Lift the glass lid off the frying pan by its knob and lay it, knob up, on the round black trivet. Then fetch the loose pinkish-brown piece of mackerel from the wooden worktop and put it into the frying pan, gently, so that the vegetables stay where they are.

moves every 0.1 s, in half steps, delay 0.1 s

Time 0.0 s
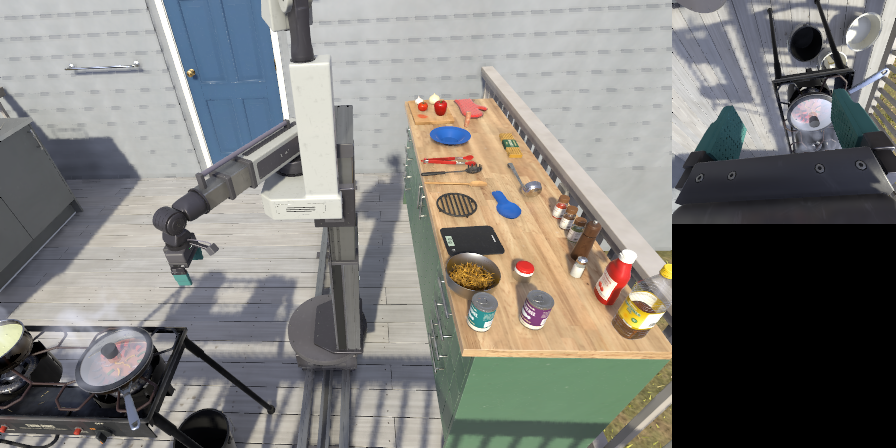C539 R378698449500600500497500400094e392649470

hold
R500502500
R500510500e500510500
R500522500e500522500
R500536500e500536500
R500546500e500546500
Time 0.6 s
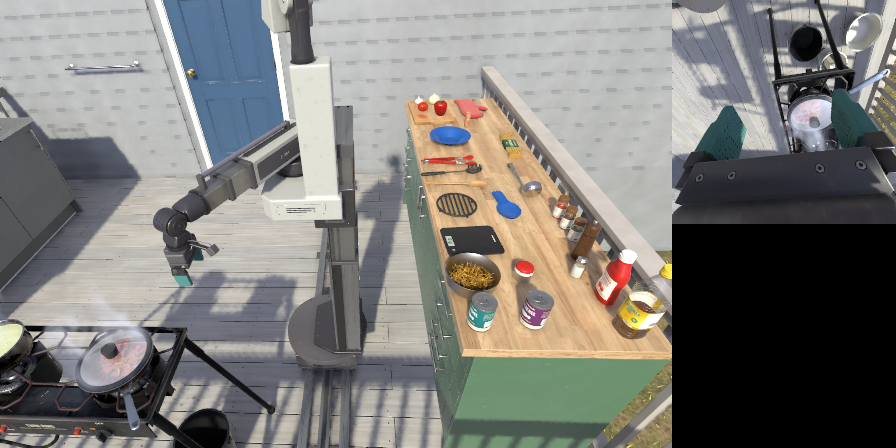C539 R378700449500600500497500400094e392651470

R500556500e500550500
R500566500e500552500
R500566500e500552500
R500564500e500552500
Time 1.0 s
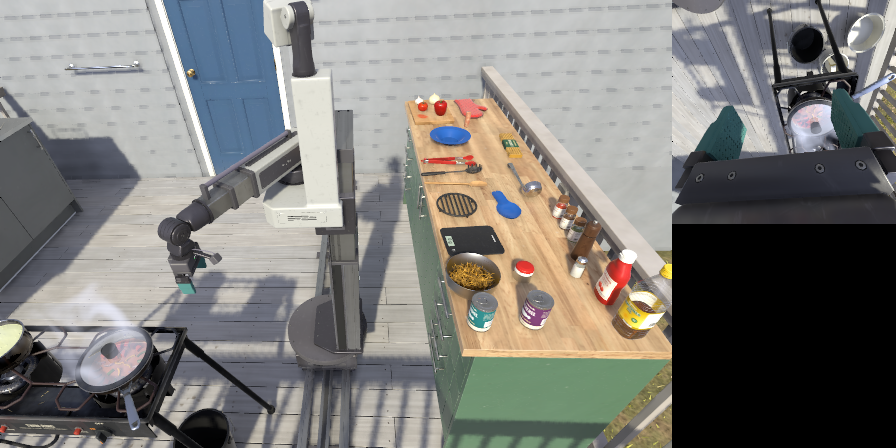C539 R378709449500600500497500400094e392660470

R500566500e500552500
R500564500e500552500
R500564500e500552500
R500566500e500552500
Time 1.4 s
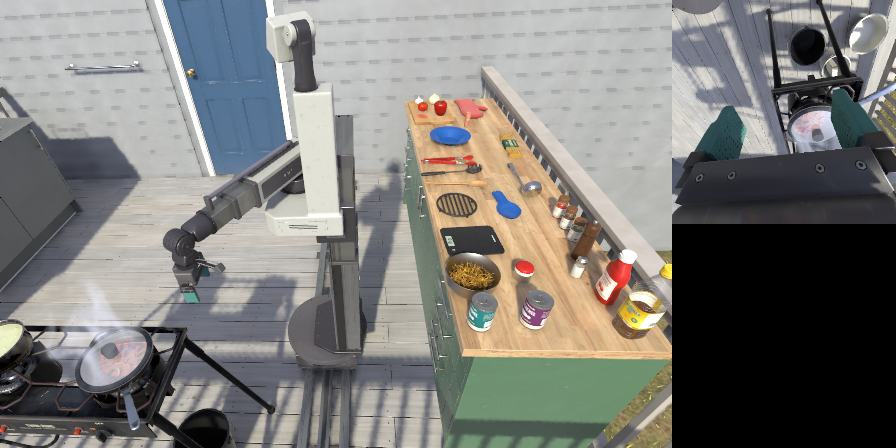C539 R378719449500600500497500400094e392670470

R500566500e500552500
R500564500e500552500
R500566500e500552500
R500564500e500552500
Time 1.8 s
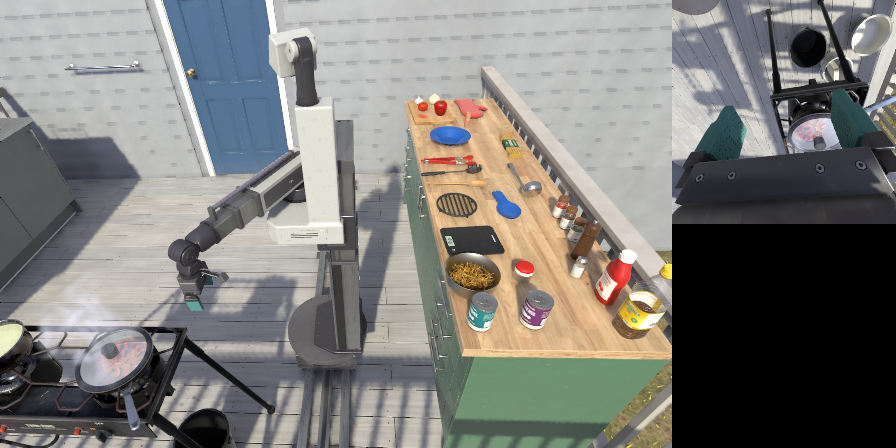C539 R378729449500600500497500400094e392680470

R500564500e500552500
R500566500e500552500
R500566500e500552500
R500564500e500552500
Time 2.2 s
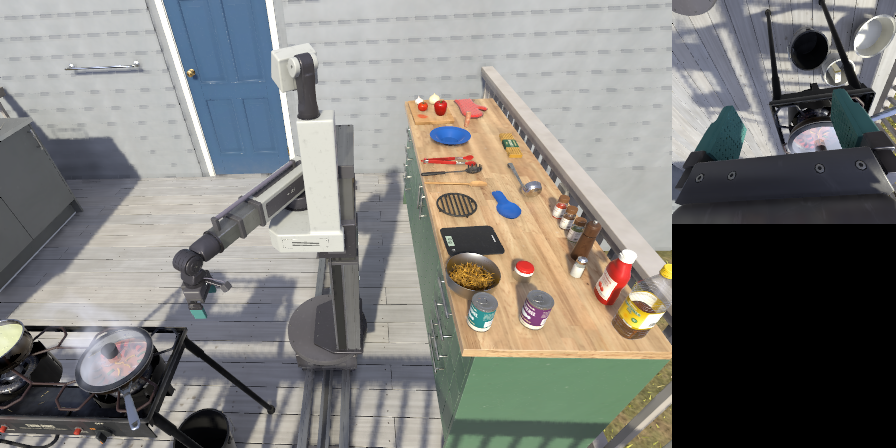C539 R378739449500600500497500400094e392690470

R500562500e500552500
R500556500e500552500
R500544500e500544500
R500528500e500528500
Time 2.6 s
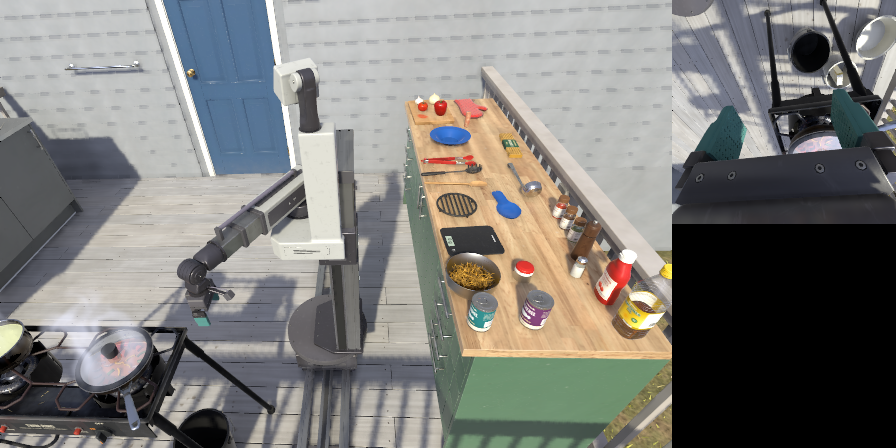C539 R378749449500600500497500400094e392700470

hold
R500502500
hold
hold
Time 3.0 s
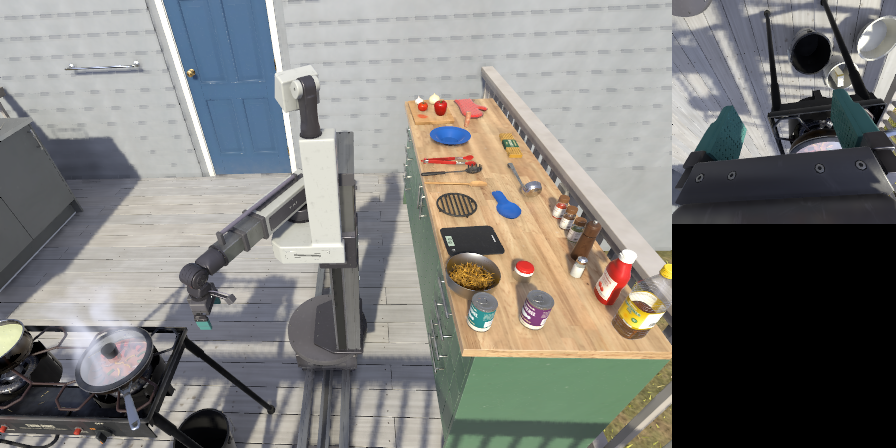C539 R378752449500600500497500400094e392704470

R497500498500502500500
R471500494500514500500
R443502489500530500500
R424502487500540500500
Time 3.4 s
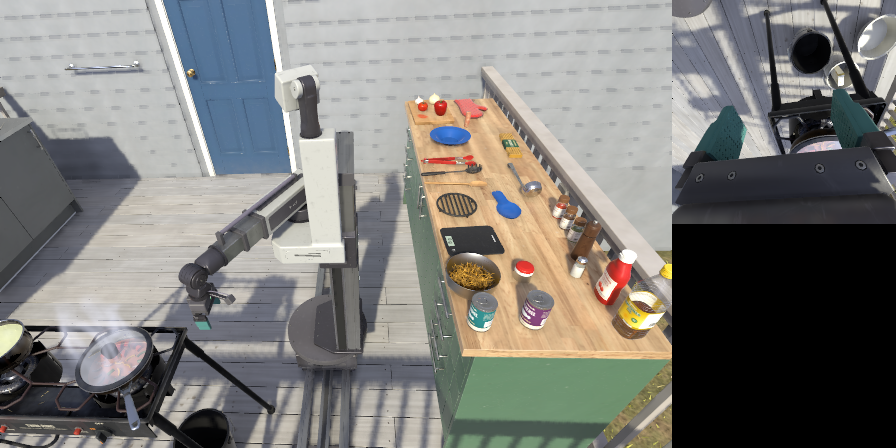C539 R377752449500600500494500400094e391704470

R419500487500542500500
R419498487500542500500
R419500487500542500500
R419500487499542502500
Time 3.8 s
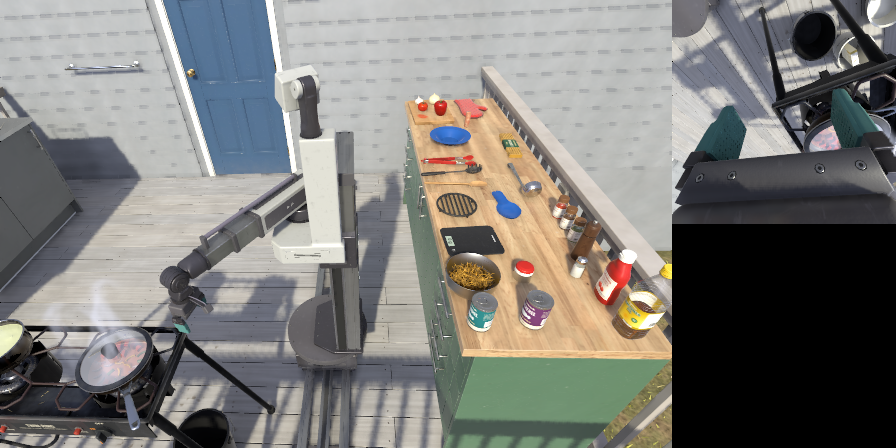C539 R363752447501600500469500405094e378704466

R420500485499540502500
R420500485501540503500
R420500485502540501500
R419500487500542500500
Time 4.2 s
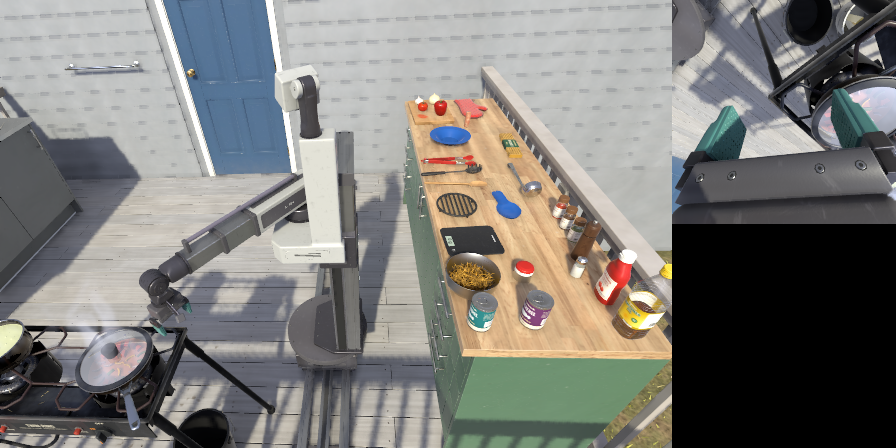C539 R348752444500600500445500417094e364704463

R421500488500542500500
R421500488500542500500
R422500486500540500500
R420500485499540502500
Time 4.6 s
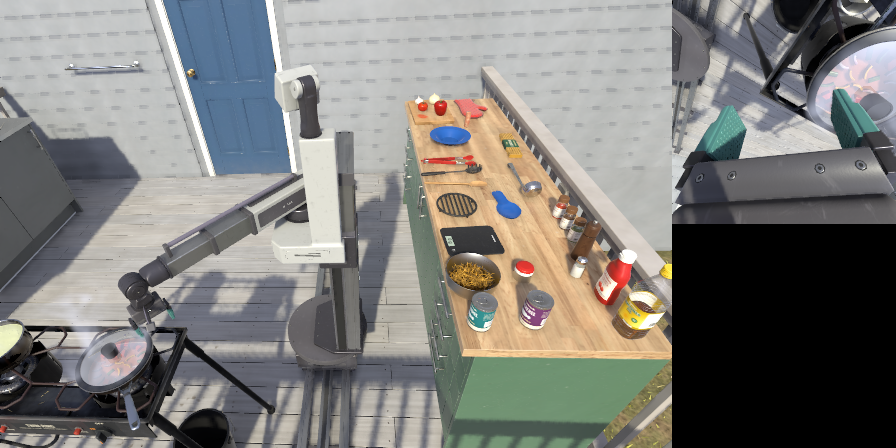C539 R333752441500600500424501435094e350704459

R420500485499540502500
R420500485499542502500
R419500487500542500500
R419500487500542500500
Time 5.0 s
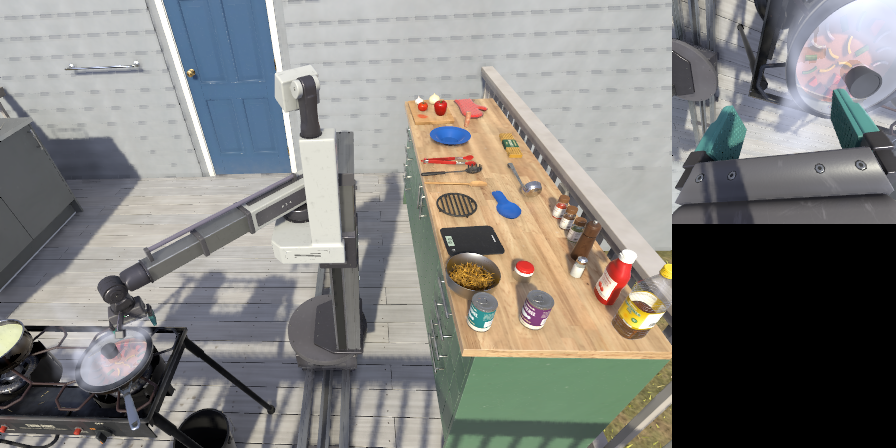C539 R318752439500600500410500457094e336704456

R419500487500540500500
R419500487500542500500
R422500486502540501500
R433500488501534503500
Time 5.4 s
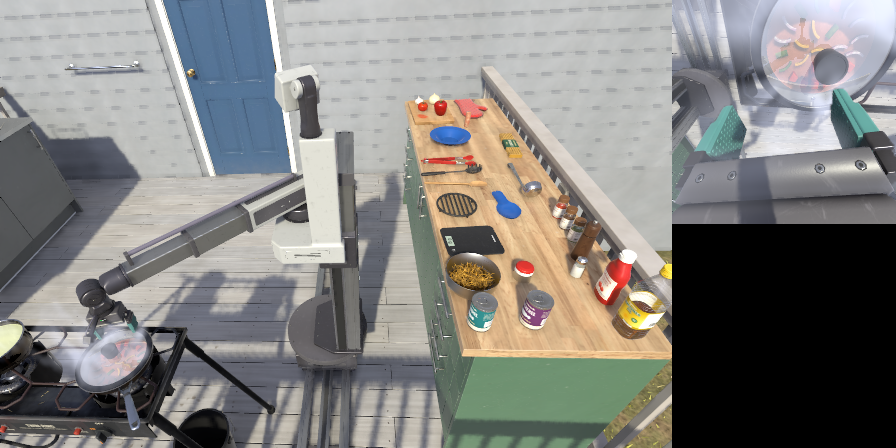C539 R303752436501600500401501483094e322704452

R450500491499526502500
R473500495
R489500498500506500500
hold
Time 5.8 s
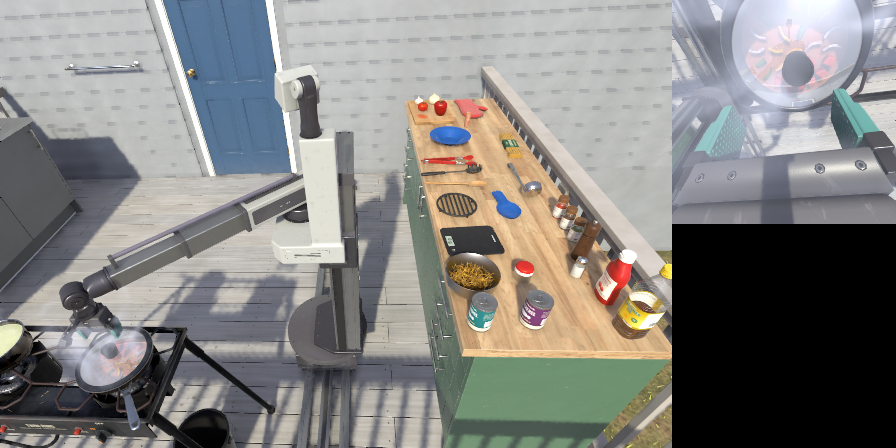C539 R293752434500600500400500501094e312704450

hold
R483500497
R469500493
R469500493
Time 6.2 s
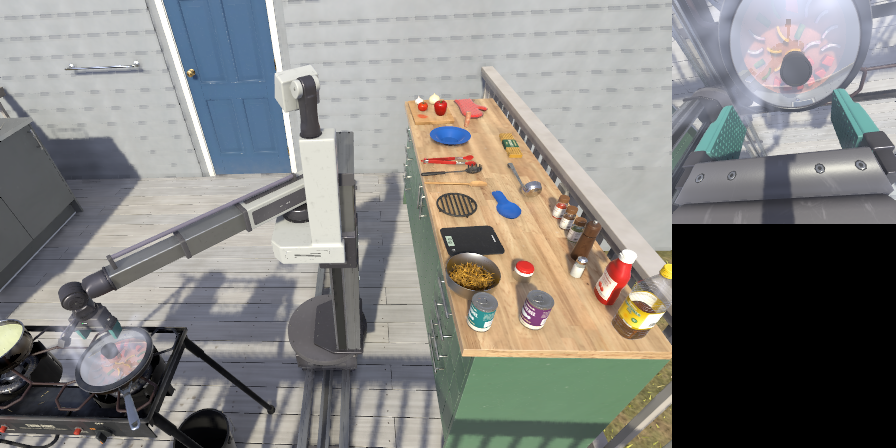C539 R292752434500600500400500502094e311704450

hold
R497500501
hold
hold
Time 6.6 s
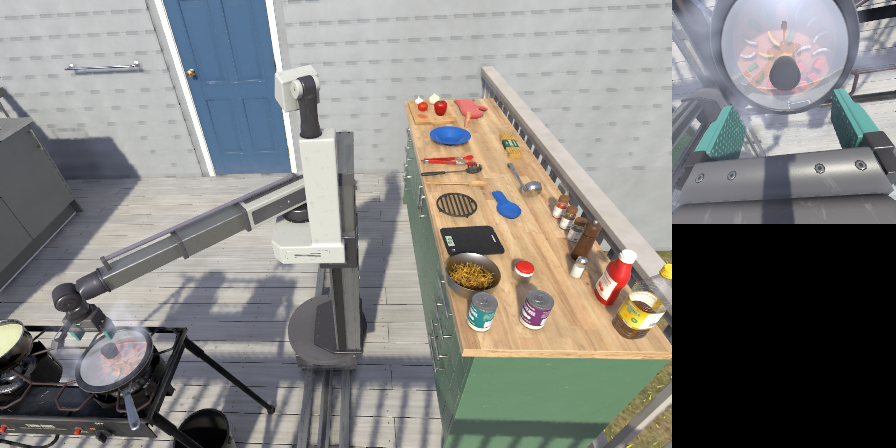C539 R288752433500600500400500502094e308704449

R500504500
R500516500e500516500
R500532500e500532500
R500550500e500544500
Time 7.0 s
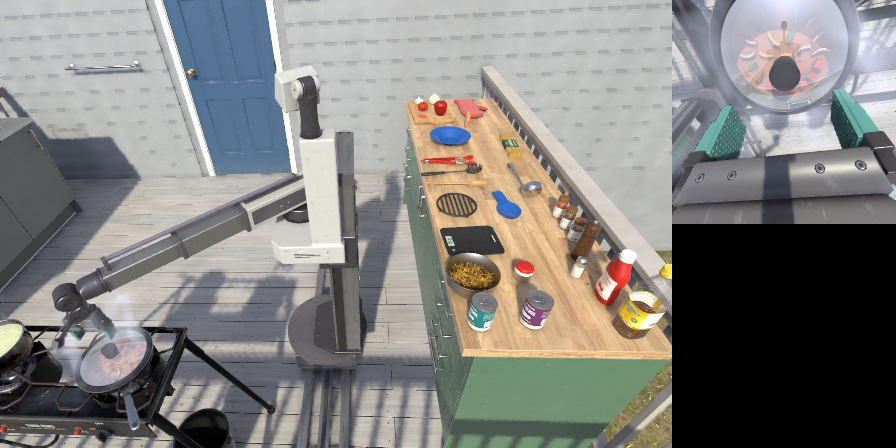C539 R288753433500600500400500502094e308704449

R500562500e500550500
R500566500e500552500
R500564500e500552500
R500566500e500552500
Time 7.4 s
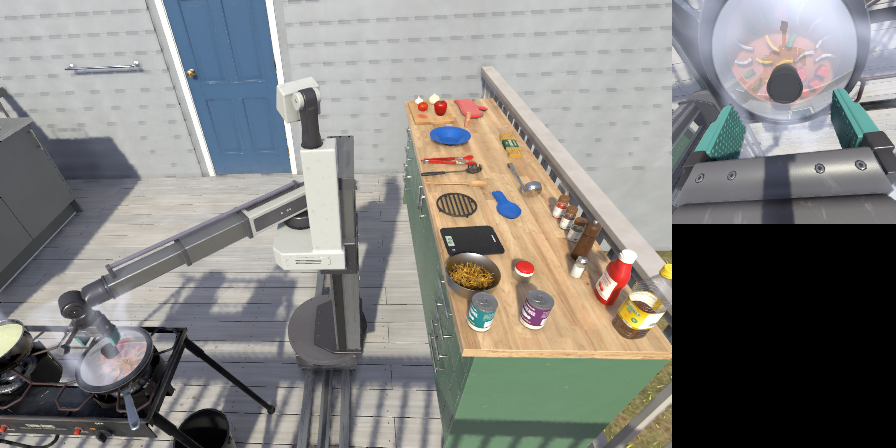C539 R288762433500600500400500502094e308713449

R500564500e500552500
R500564500e500552500
R500556500e500552500
R500542500e500542500
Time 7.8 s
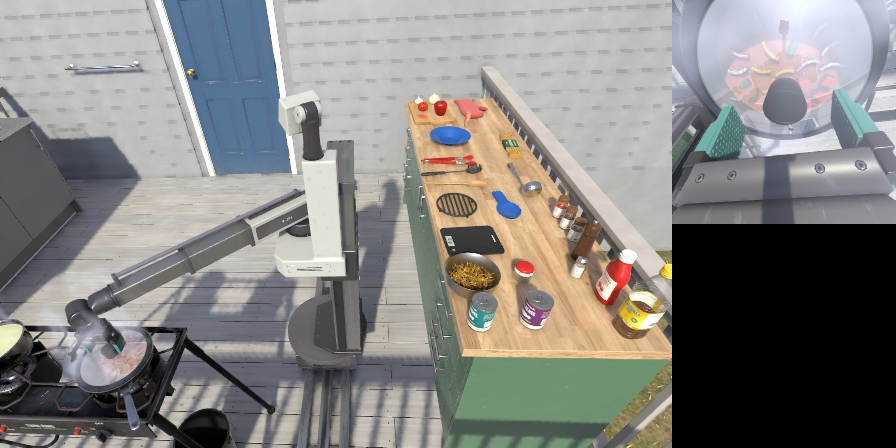C539 R288772433500600500400500502094e308724449

hold
hold
hold
R500500500500500500491
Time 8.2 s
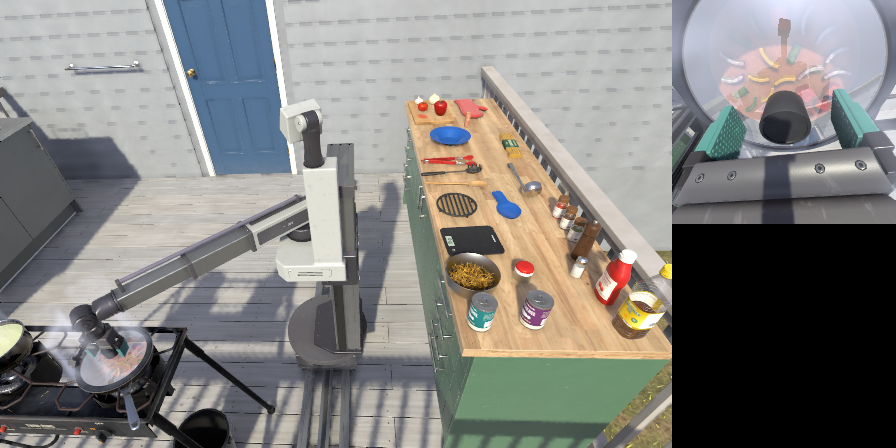C539 R288778433500600500400500502094e308729449

R500500500
hold
hold
R500500500500500500491
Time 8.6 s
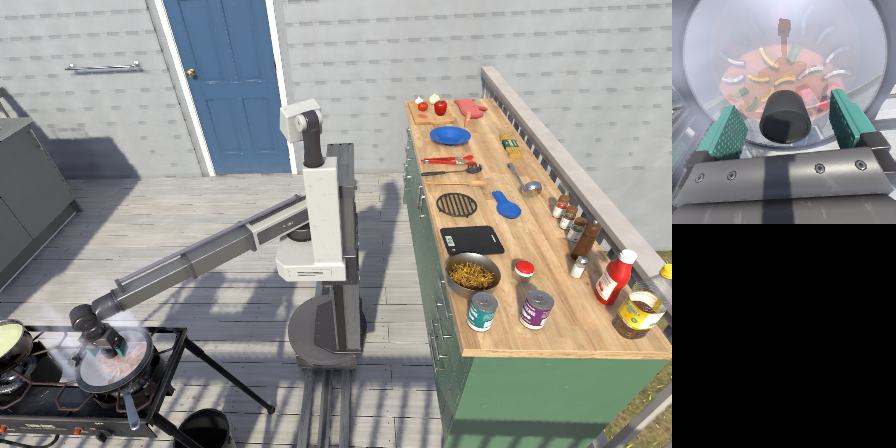C539 R288778433500600500400500502087e308729449

hold
R500500500500500500491
hold
R500500500500500500491
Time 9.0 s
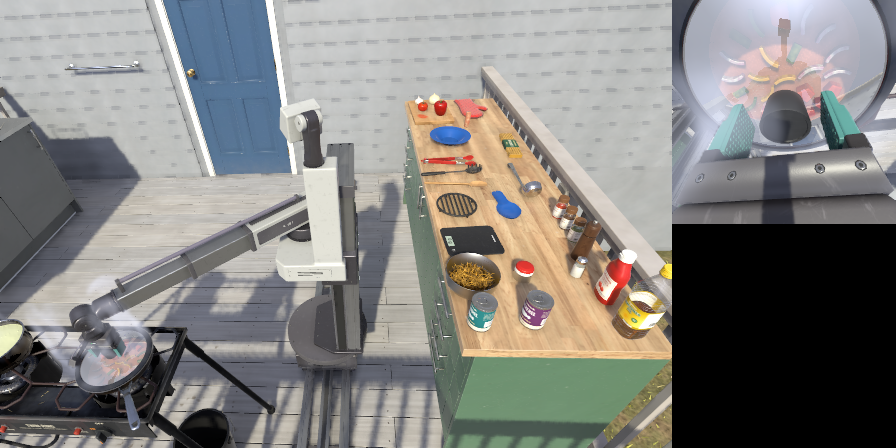C539 R288778433500600500400500502069e308729449

hold
R500500500500500500491
hold
R500500500500500500491
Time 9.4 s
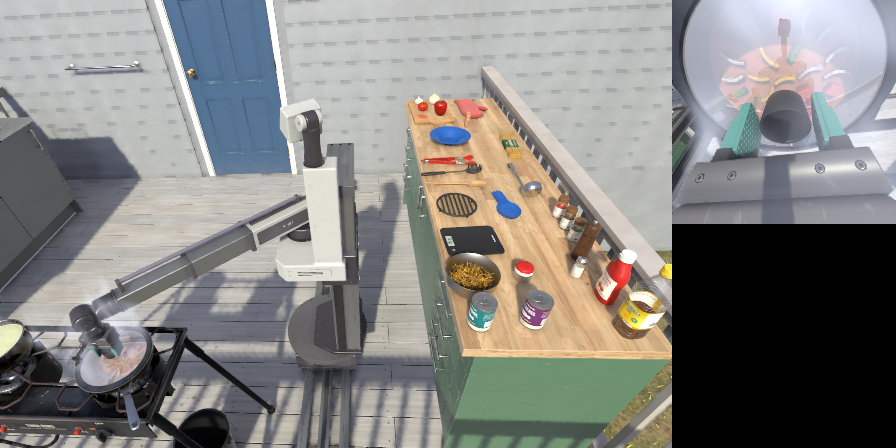C539 R288778433500600500400500502051e308729449

hold
R500500500500500500491
hold
hold
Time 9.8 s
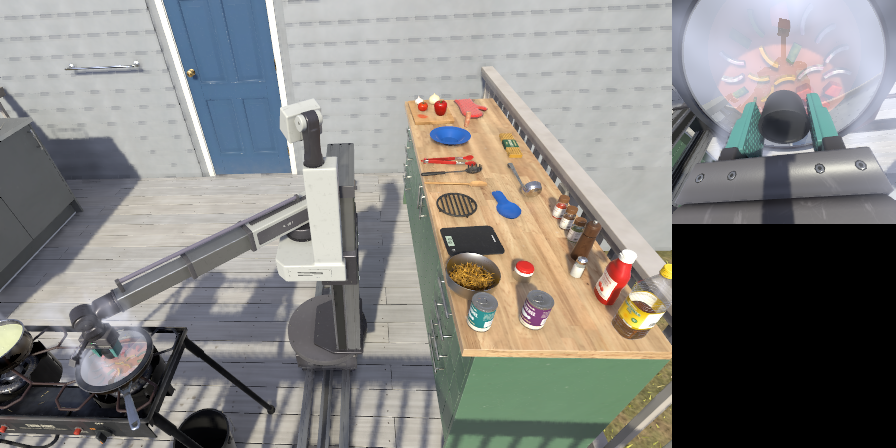C539 R288778433500600500400500502047e308729449

hold
hold
R500492500e500492500
R500482500e500482500
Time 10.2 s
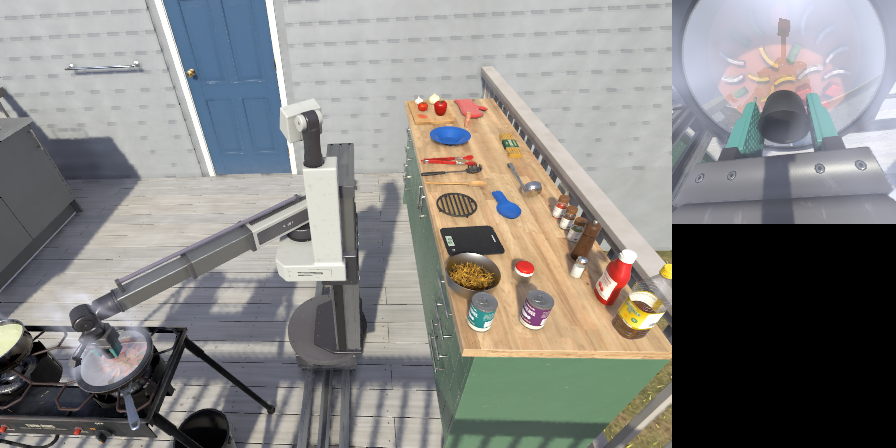C539 R288778433500600500400500502047e308729449

R500468500e500468500
R502456501e500458500
R500442500e500452500
R502430501e500448500
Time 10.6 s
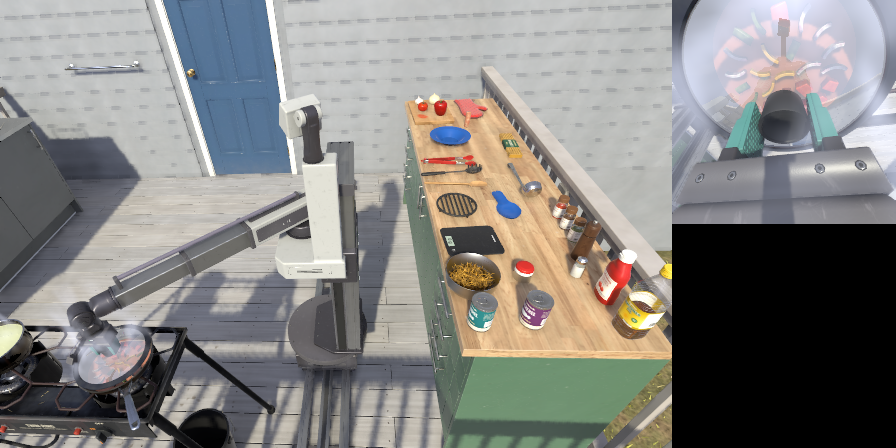C539 R288773433500600500400500502047e308724449

R500430500e500448500
R500430500e500448500
R500432500e500448500
R502434501e500448500
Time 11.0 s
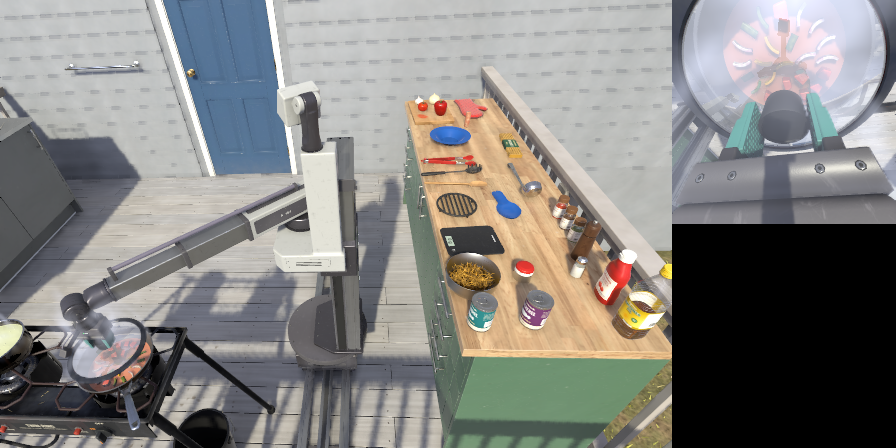C539 R288763433500600500400500502047e308714449

R502430501e500448500
R500432500e500448500
R500432500e500448500
R500432500e500448500
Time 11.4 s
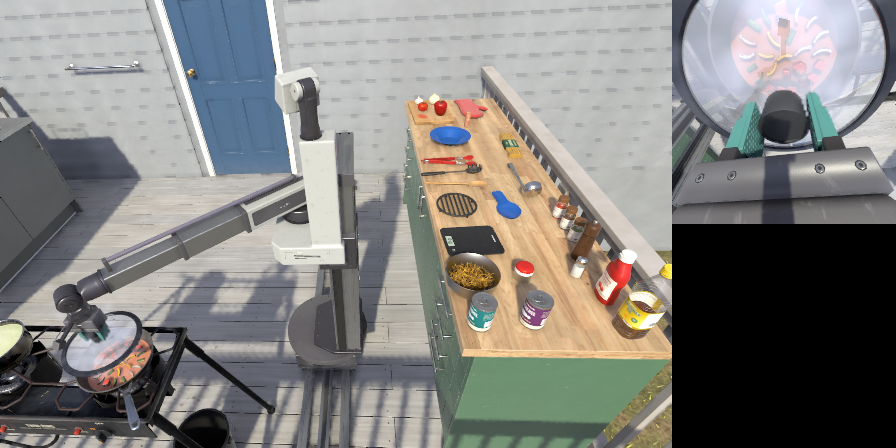C539 R288753433500600500400500502047e308704449

R500430500e500448500
R500432500e500448500
R500430500e500448500
R502432501e500448500
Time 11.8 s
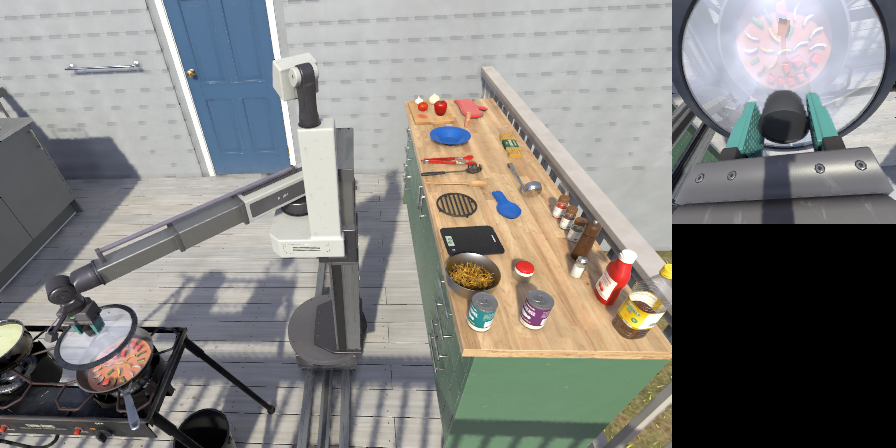C539 R288743433500600500400500502047e308694449

R502432501e500448500
R500436500e500448500
R500446500e500450500
R500460500e500462500
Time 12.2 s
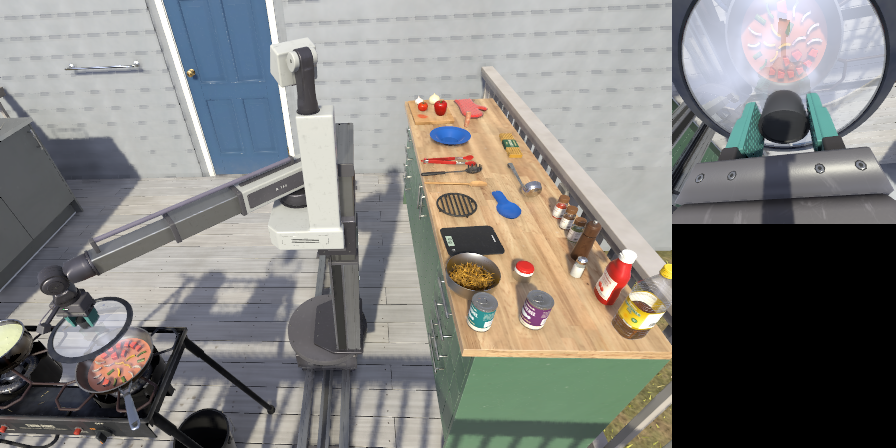C539 R288733433500600500400500502047e308684449

R502478501
hold
R500500500
hold
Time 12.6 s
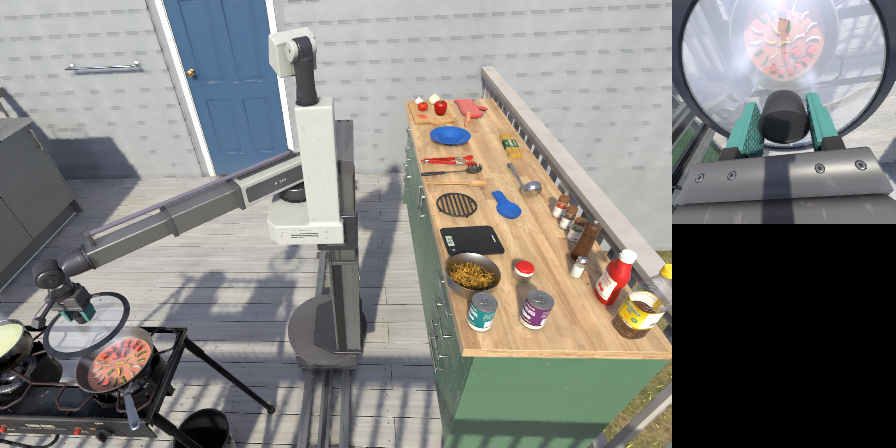C539 R288727433500600500400500502047e308679449

hold
B500499501
B500497504
B500494510
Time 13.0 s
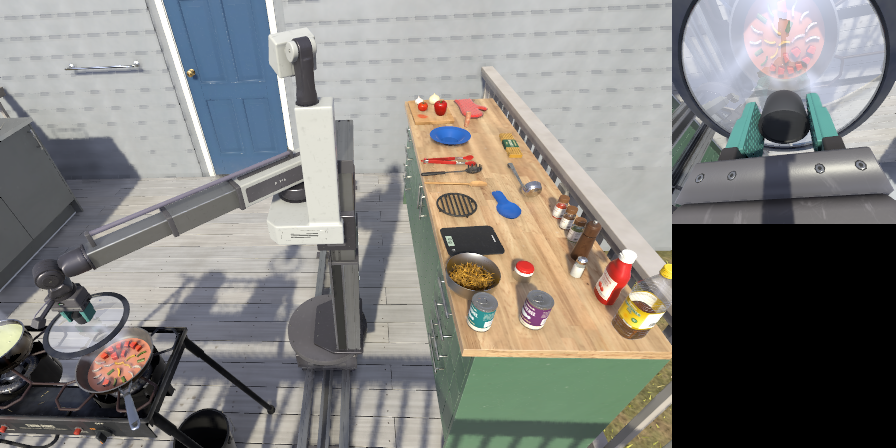C539 R288728433500600500400500502047e308679449

B500490517
B499486524
B499482530
B499478536
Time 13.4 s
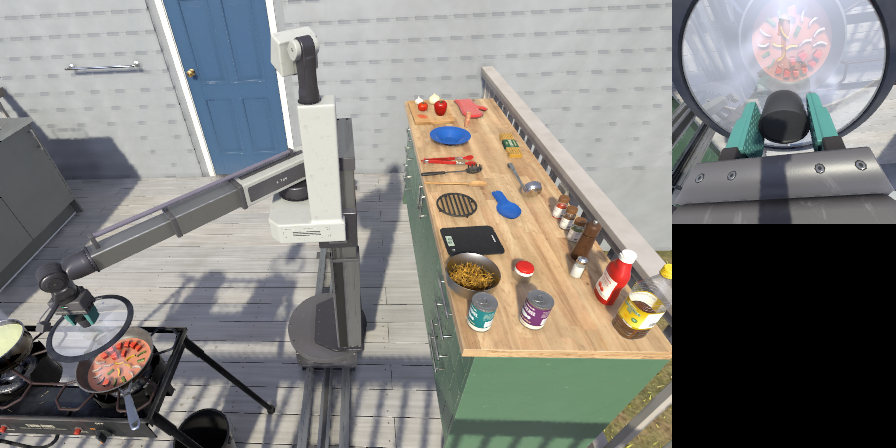C539 R294728429500600500400500497047e313679446

B498473541
B496469547
B495464552
B493460558
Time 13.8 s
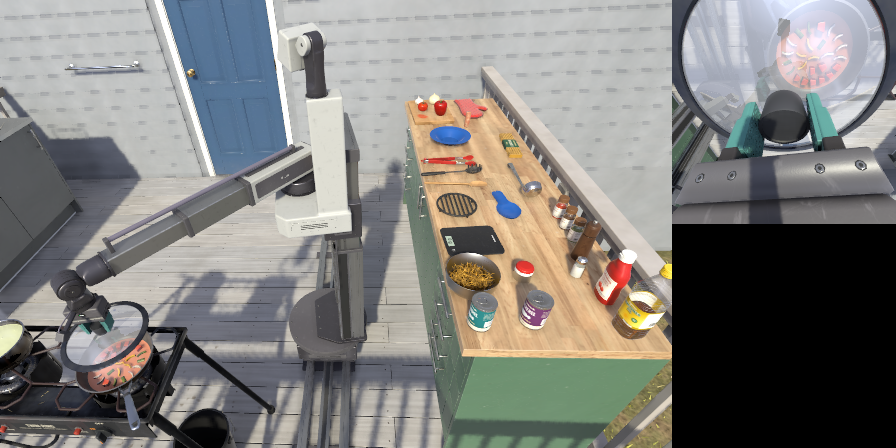C539 R311728422500600500401500486047e328679440

B490455562
B487452567
B484447572
B480444575
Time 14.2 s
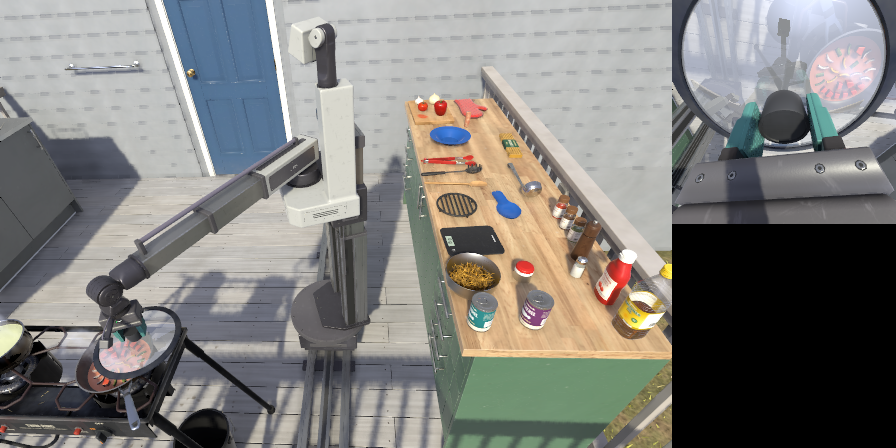C539 R341728415500600500405500469047e355679437

B475441578
B470439580
B465437584
B459438586
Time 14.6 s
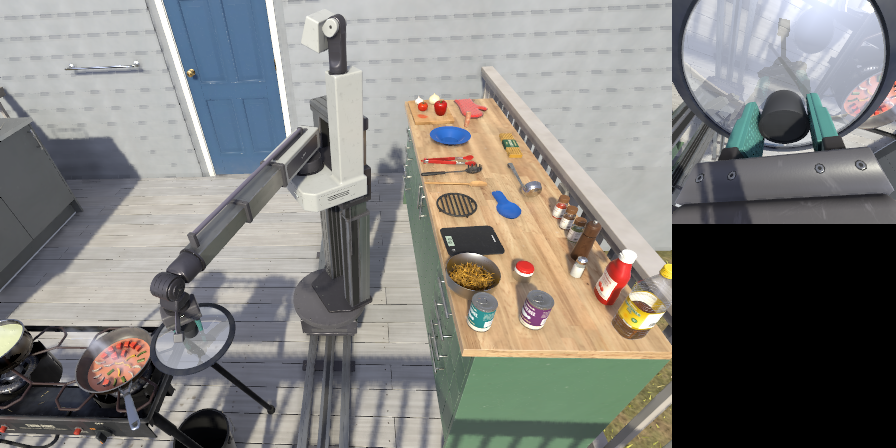C539 R384728418500600500414500449047e393679442

B455439587
B451440587
B445442589
B441446589
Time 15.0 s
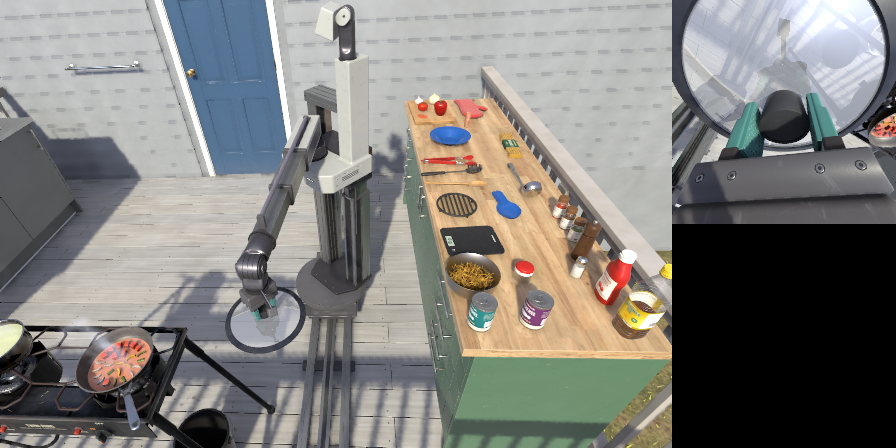C539 R437728435500600500429500429047e440679461

B439450589
B438455587
B437460585
B437465583
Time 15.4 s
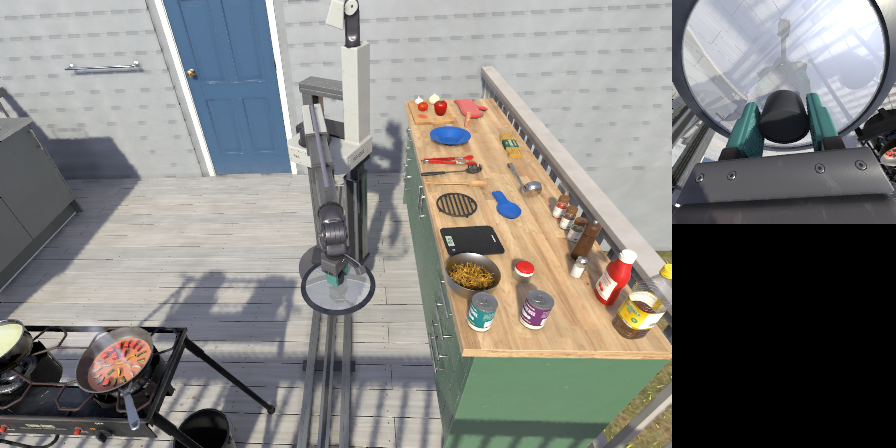C539 R494728468500600500449500414047e490679492

B437471582
B439476579
B441480577
B445485573
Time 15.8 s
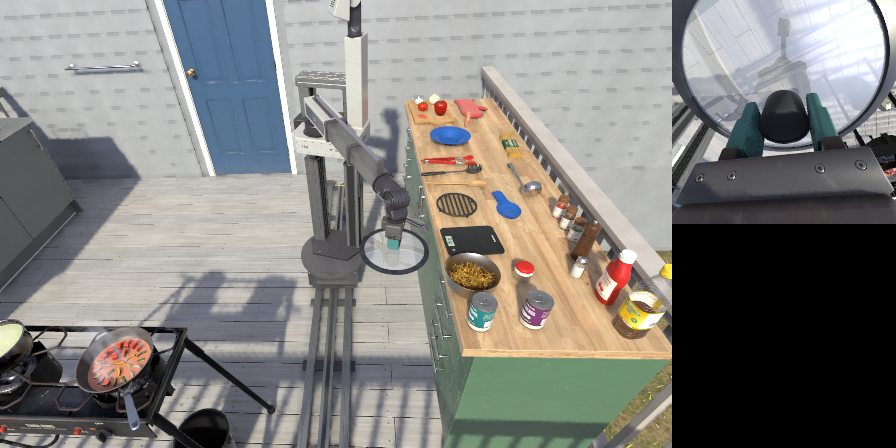C539 R545728508500600500471500404047e535679531

B449490569
B453493564
B457495560
B461497555
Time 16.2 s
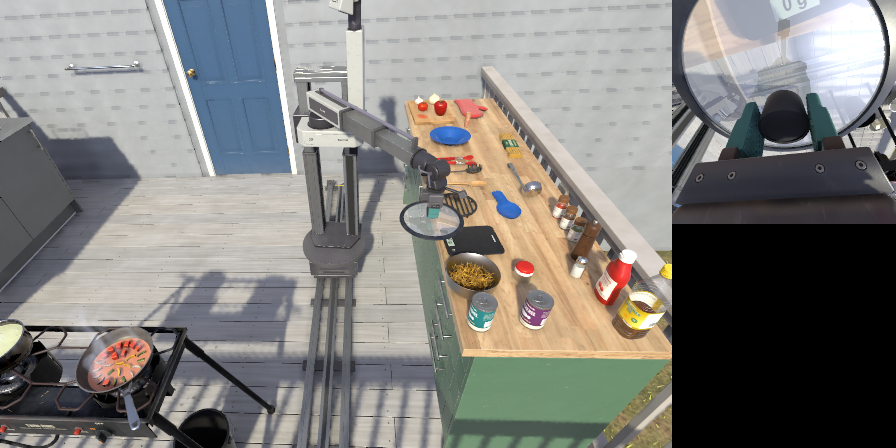C539 R585728549500600500490500400047e571679570

B466499550
B471501544
B476501538
B480501532
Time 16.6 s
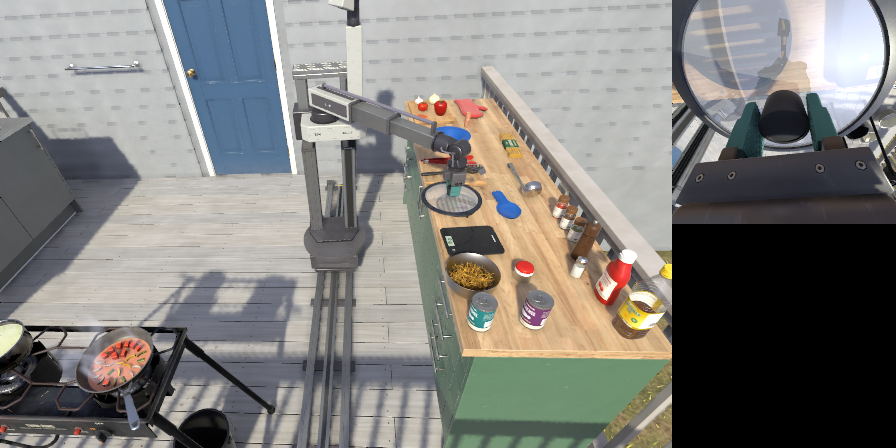C539 R611727582500600500505500400047e594679600

B484502526
B488502520
B492501514
B496501507
